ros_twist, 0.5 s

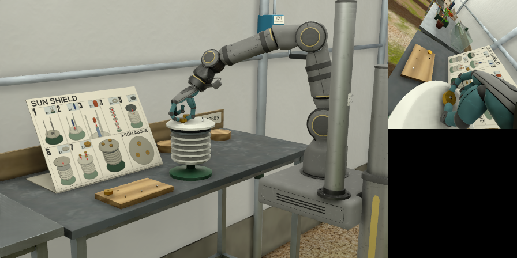R 432 252 1025, 0 0 -100, 52 85 0, 10, tips 13 23 91, 20 54 92, 6 37 53. Base. Camera -686 1350 1355, 68 -70 -22, -72 -70 0

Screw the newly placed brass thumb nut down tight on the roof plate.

twist: {linear: {x: -0.002, y: -0.001, z: 0.002}, angular: {x: -0.01, y: 0.00, z: -0.62}}
gripper: {position: 0.000}
thumb: {thumb_x: 0.004, thumb_y: 0.000, thumb_z: 0.000}
index: {index_x: 0.001, index_y: -0.002, index_z: 0.000}
middle: {middle_x: 0.000, middle_y: 0.002, middle_z: -0.002}
cmd_vel: {linear: {x: 0.000, y: 0.000}, angular: {z: 0.000}}
